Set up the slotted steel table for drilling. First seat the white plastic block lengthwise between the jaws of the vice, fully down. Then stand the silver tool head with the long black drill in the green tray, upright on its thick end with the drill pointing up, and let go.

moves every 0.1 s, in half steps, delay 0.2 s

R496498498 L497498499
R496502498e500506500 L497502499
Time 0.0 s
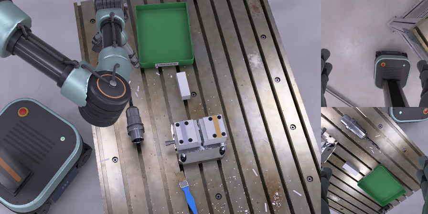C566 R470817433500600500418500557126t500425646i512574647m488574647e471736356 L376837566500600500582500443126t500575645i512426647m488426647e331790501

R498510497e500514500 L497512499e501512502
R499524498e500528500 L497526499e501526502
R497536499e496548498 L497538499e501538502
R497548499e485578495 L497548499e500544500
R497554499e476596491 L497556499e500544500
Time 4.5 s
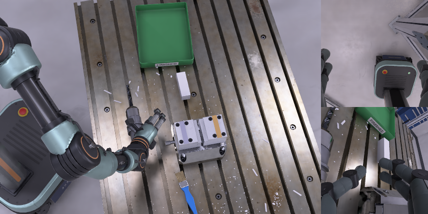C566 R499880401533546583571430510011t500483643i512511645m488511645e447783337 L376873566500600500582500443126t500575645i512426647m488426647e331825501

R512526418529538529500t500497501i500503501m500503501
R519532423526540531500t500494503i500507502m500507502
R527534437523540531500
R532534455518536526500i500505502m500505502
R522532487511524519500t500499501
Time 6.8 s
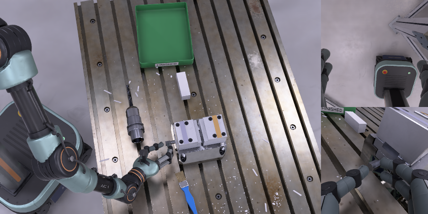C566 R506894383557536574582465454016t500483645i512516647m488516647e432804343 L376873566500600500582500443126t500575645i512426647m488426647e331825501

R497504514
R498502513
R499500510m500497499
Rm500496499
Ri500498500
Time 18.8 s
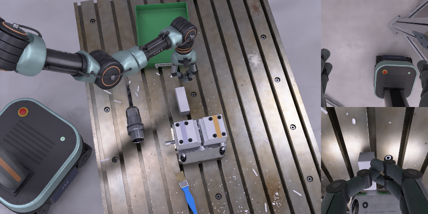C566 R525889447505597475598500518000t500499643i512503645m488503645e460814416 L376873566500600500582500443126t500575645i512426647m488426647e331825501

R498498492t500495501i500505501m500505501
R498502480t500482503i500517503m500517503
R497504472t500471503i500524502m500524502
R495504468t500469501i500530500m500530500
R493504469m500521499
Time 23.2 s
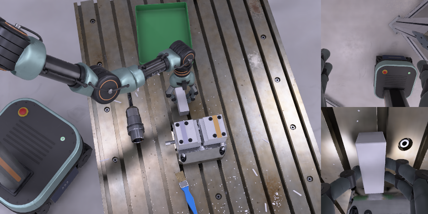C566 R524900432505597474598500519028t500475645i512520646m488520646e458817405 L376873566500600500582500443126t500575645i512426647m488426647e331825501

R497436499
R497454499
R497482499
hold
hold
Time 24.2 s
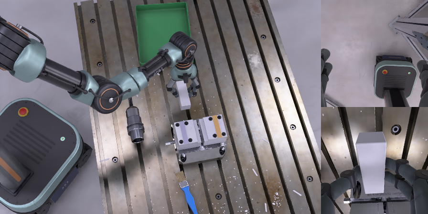C566 R525881429506597475598498519027t500475645i512520646m488520646e460814391 L376873566500600500582500443126t500575645i512426647m488426647e331825501

R521416434499500494500
R522434424499500494500
R525450413499500494500
R525466406497500495500
R524480411498500497500
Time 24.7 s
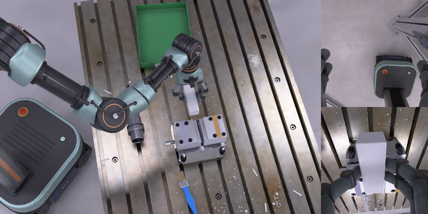C566 R531861411512596475598493519027t500475645i512520646m488520646e468795368 L376873566500600500582500443126t500575645i512426647m488426647e331825501

R517484424501500497500
R509484445
R503498470504500502500
R501516486504500502500
R499530494
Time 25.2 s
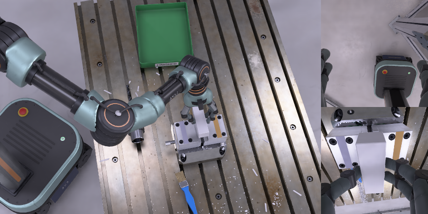C566 R536858393515595474598490520027t500475645i512520646m488520646e472774358 L376873566500600500582500443126t500575645i512426647m488426647e331825501

R498530497502500499500
R495516499
R495504499
hold
hold
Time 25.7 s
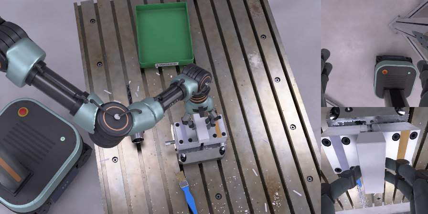C566 R537864392514596476598491519027t500475645i512520646m488520646e470780358 L376873566500600500582500443126t500575645i512426647m488426647e331825501

hold
R498498501
R500502504
R500506504501500502500
R499508503
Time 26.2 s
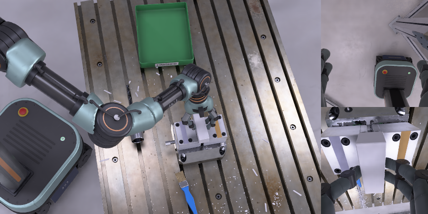C566 R537865392514596477598490519027t500475645i512520646m488520646e469783359 L376873566500600500582500443126t500575645i512426647m488426647e331825501

R497508502
R495502499
R492498498
R495496499498500501500
R497498499499500505500
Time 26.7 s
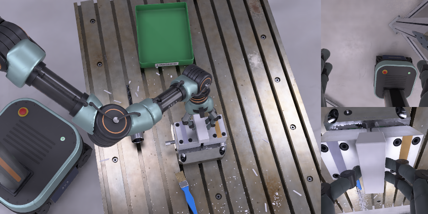C566 R537867392513596477598491519027t500475645i512520646m488520646e469786360 L376873566500600500582500443126t500575645i512426647m488426647e331825501

R499500498498500508500
R500500500498500508500
R498502501500500507500
R497504499499500503500
R497506499
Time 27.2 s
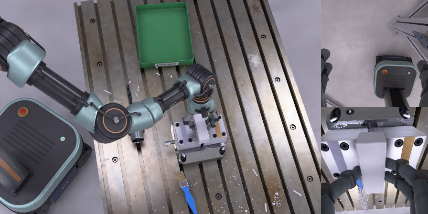C566 R537868393507597476598498519027t500475645i512520646m488520646e468791364 L376873566500600500582500443126t500575645i512426647m488426647e331825501

R497506499
R497504499
R497502499
R497504499
R497506499
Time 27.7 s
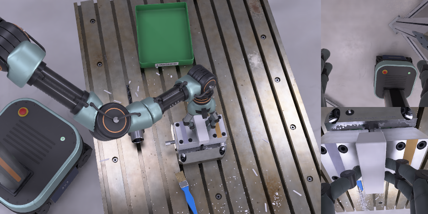C566 R538870392507597475598498519027t500475645i512520646m488520646e468793366 L376873566500600500582500443126t500575645i512426647m488426647e331825501

R497508499
hold
hold
R500498500500500500500
hold
hold
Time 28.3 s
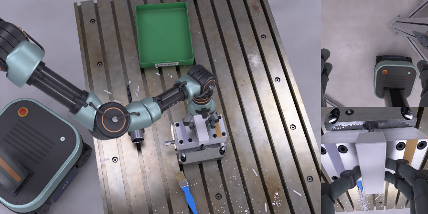C566 R538870392507597475598498519027t500475645i512520646m488519646e468794367 L376873566500600500582500443126t500575645i512426647m488426647e331825501

hold
R497496499
hold
hold
hold
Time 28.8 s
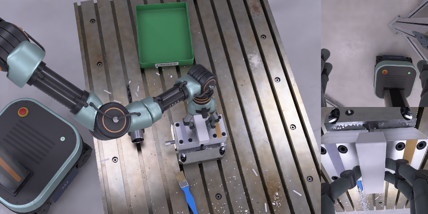C566 R538870393507597475598498519027t500475645i512520646m488519646e468794366 L376873566500600500582500443126t500575645i512426647m488426647e331825501

R497496499
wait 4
Rt500515495i500488496m500487496
Rt500501500i500499500m500499500
Rt500498500i500501500m500501500
Rt500498500i500503500m500503500
Rt500497500i500503500m500504500
Rt500495500i500508500m500509500
Rt500495500
Rt500498500m500505500
Rt500501500
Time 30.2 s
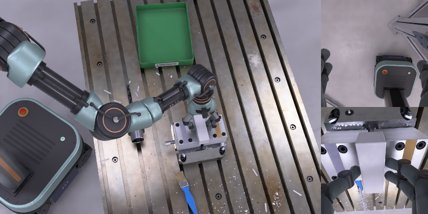C566 R538870393507597475598498519037t500470645i512524647m488525647e468794366 L376873566500600500582500443126t500575645i512426647m488426647e331825501

hold
R497484499
R496458500501500502500
R492446519511494503500t500507501i500491500m500491500
R484452554528484504500t500511501i500488500m500488500
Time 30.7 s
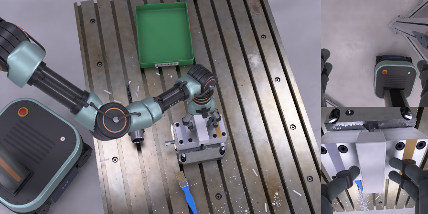C566 R538868393507597475598498519043t500469645i512530647m488529647e469791364 L376873566500600500582500443126t500575645i512426647m488426647e331825501

R473478579543476505500t500512500i500488500m500488500
R468510582550474505500t500504499i500497499m500496499
R463540571553478503500t500514495i500489497m500489497
R459560555557482498500t500504499i500497499m500496499
R454566537556488492500t500512496i500491497m500491497
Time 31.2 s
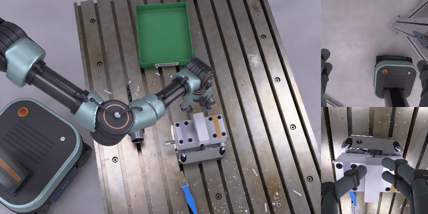C566 R533862407506600502594494533021t500480646i512518647m488518647e471779359 L376873566500600500582500443126t500575645i512426647m488426647e331825501

R450562521550496486500t500496502i500502501m500502501
R450552509544502480500t500496502
R451544499535508472500i500504502
R454536493526516466500
R448524487520520463500
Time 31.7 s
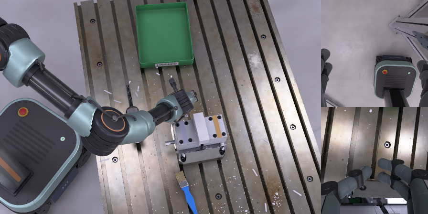C566 R521879418515586549589467532013t500484645i512515646m488514646e466776350 L376873566500600500582500443126t500575645i512426647m488426647e331825501

R445510482515522458500
R441494472508528458500
R439480460501534460500
R444478438491536466500
R463490415479536477500
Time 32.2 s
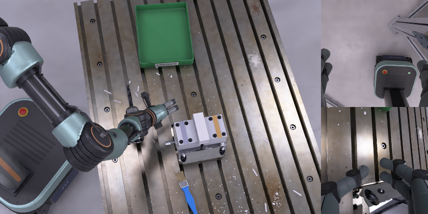C566 R509883414549569553577437511015t500483645i512516646m488515646e456779342 L376873566500600500582500443126t500575645i512426647m488426647e331825501

R484510404473530490500
R510532415473518505500
R522540431479510512500
R521538445488506512500
R510526466494502506500
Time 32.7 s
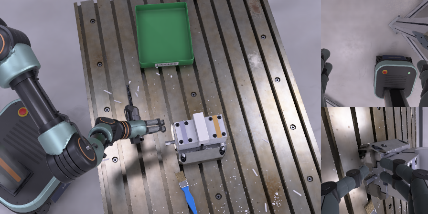C566 R503885391570568523569428505015t500483645i512516646m488515646e449779337 L376873566500600500582500443126t500575645i512426647m488426647e331825501

R502510485
R498500497
hold
hold
hold
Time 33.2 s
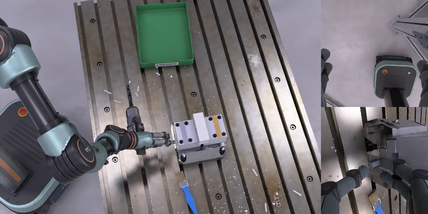C566 R505890385567572519572431507015t500483645i512516646m488515646e447781336 L376873566500600500582500443126t500575645i512426647m488426647e331825501

R500506500
R503516501
R501518502
R498516501
R497514502
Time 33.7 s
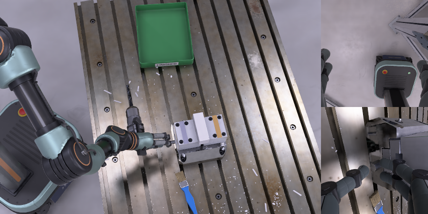C566 R506893385567572519572431507015t500483645i512516646m488515646e444784336 L376873566500600500582500443126t500575645i512426647m488426647e331825501

R498512501
R498508501
R500508500501500502500i500498500
Ri500496500m500498500
hold
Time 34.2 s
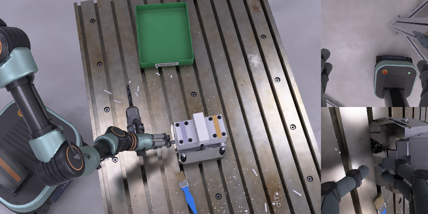C566 R505896386567571519572430507018t500483645i512519647m488518646e439790336 L376873566500600500582500443126t500575645i512426647m488426647e331825501

Ri500495500
Ri500494499m500497500
R502504499501500502500m500496500
R502506499508500502500i500493499
R502508499515500505500
R500508500520500506500i500493499m500496500
R503508501523500507500m500495500
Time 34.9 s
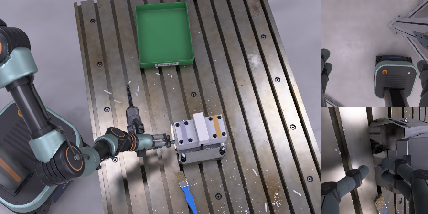C566 R505896386568570522571430504018t500483645i512518647m488518647e439789336 L376873566500600500582500443126t500575645i512426647m488426647e331825501

R501508502523500507500i500492498m500494500
R501508502523500507500i500492498
R501510502521500508500i500492498m500494500
R501510502520500506500i500491497m500493499
R501510502517500506500
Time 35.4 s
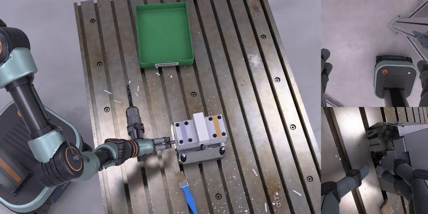C566 R505896386566567534573433491017t500483645i512518647m488518647e439789335 L376873566500600500582500443126t500575645i512426647m488426647e331825501

R500510504517500509500
R500510504517500509500i500491497m500493499
R500510504519498508500i500490497m500492499
R499510505519498508500
R499510505520500509500
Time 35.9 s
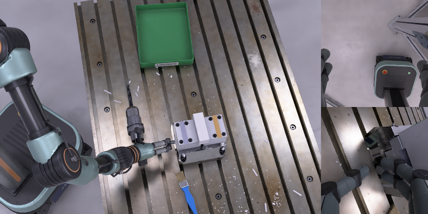C566 R505896386564562546576438479017t500483645i512518647m488518647e437791336 L375873566500600500582500443126t500575645i512426647m488426647e331825501

R500510507521500508500i500489497
R500510507526500508500m500491498
R501510509530500510500i500488496
R501510509532498511500m500490498
R499510510535498512500i500488496
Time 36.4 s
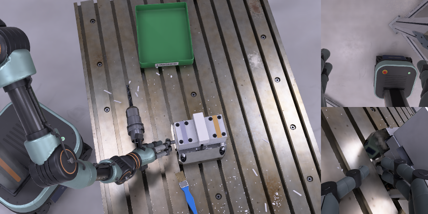C566 R505896386562553559577446467018t500483645i512518647m488518647e434797338 L375873566500600500582500443126t500575645i512426647m488426647e331825501

R498510513535498512500i500488496
R498508513532498511500
R497508514527498510500m500489498
R498508515521498508500i500487495
R498508515517498509500
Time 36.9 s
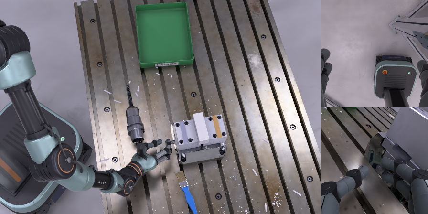C566 R506896386559537572580462454017t500483645i512517647m488518646e431806344 L376873566500600500582500443126t500575645i512426647m488426647e331825501

R498506515516498507500
R496506516516498507500m500488499
R496506516513498506500
R496506516510496505500m500488499
R496506516510496505500m500487499
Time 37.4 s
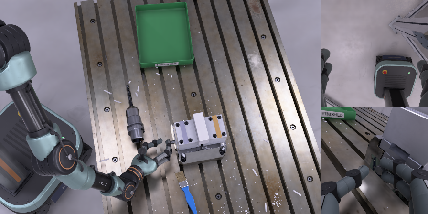C566 R506896386558530575581469450017t500483645i512516647m488518646e431810347 L376873566500600500582500443126t500575645i512426647m488426647e331825501

hold
R496506516510498505500i500488494
R496506516511498507500
R494506517513496506500m500486499
hold
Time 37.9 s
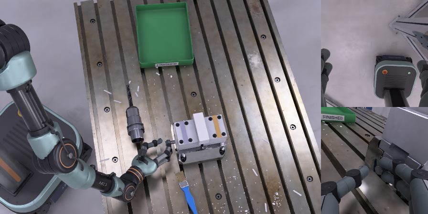C566 R506896386558528576581470449016t500483645i512516647m488518646e431811349 L375873566500600500582500443126t500575645i512426647m488426647e331825501

R496506516510496505500
R494506517513498506500i500488493
R494506517513498506500i500489493m500485499
R494506517513496506500
R494506517513496506500m500485500
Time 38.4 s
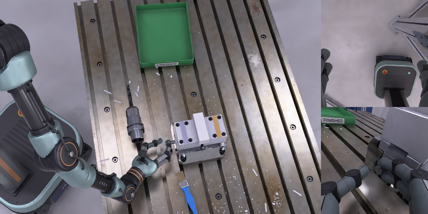C566 R506896386558525577581473448016t500483645i512515647m488517646e432813351 L376873566500600500582500443126t500575645i512426647m488426647e331825501

R494506517513496506500
R494506517513496506500
R492506519513498506500i500491492m500485500
R501500502500500500500
hold
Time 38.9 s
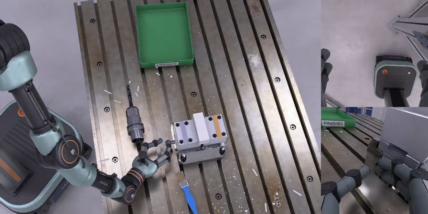C566 R506896386558523578581475448016t500483645i512515647m488517646e433815353 L375873566500600500582500443126t500575645i512426647m488426647e331825501

Rm500486501
Ri500496493
Rm500489502
R494502506508498505500i500497493m500490502
R490506511499496505500i500498493m500491502
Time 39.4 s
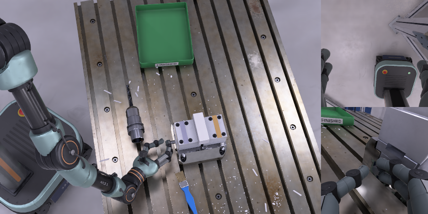C566 R507895385559525577581471448012t500483645i512511646m488513645e432813352 L376873566500600500582500443126t500575645i512426647m488426647e331825501

R485510518487494506500i500499494m500491503
R487508513484494505500i500498494m500491503
R491504505490496503500i500495494
R498500497497496502500
R500494488i500492494m500487499
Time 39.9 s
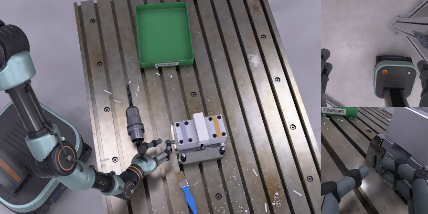C566 R505896386557535574582466454018t500483645i512519647m488518648e431808345 L375873566500600500582500443126t500575645i512426647m488426647e331825501

R500490484i500492495m500488498
R498486480m500490497
R494486483m500493497 L496496498
R491488482i500498498m500496497 L495498496
R487488482i500500499m500499497 L493498497
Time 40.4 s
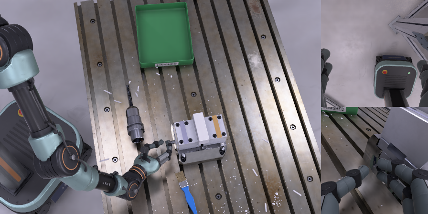C566 R507895385555537575583466455010t500483645i512511643m488509648e433805343 L376873567499600500582501443126t500575645i512426647m488426647e331825501

Ri500501500m500501497
R487488482502502499500i500502500m500502496
R491484485491502496500i500503502m500503498
R502486496475500494500i500504503m500506501
R503488498476498496500m500506502 L501502502
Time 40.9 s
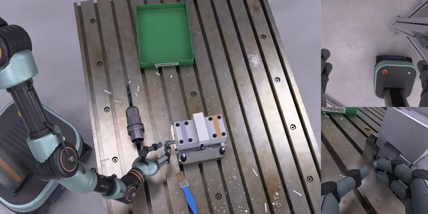C566 R505893381556537574582466454010t500483645i512512643m488509645e433804342 L376873566500600500582500443126t500575645i512426647m488426647e331825501

R501490497i500502502 L501500502
R498496501 L498498501
R496502505 L497498499
hold
R497500502
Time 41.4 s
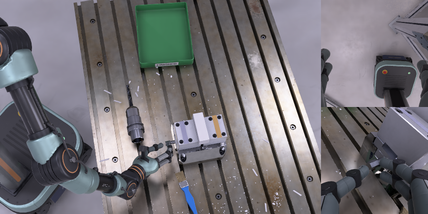C566 R506892382557545569582459460015t500483645i512516647m488516646e435796338 L376873566500600500582500443126t500575645i512426647m488426647e331825501

hold
hold
R487476494499494498500
R469460491498488497500t500495500i500504500m500505500
R433474489497474495500t500487500i500513500m500513500 L496498500
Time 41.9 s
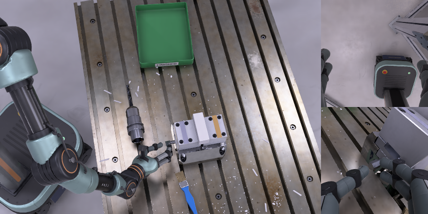C566 R506892382556544570582459460015t500483645i512516647m488516646e434797338 L376873566500600500582500443126t500575645i512426647m488426647e331825501

R401492494496460493500t500479500i500521500m500521500
R394504522496454493500t500475500i500526500m500526500
R402508559495454496500t500479500i500522500m500522500
R432504592492462498500
R457498615486470499500
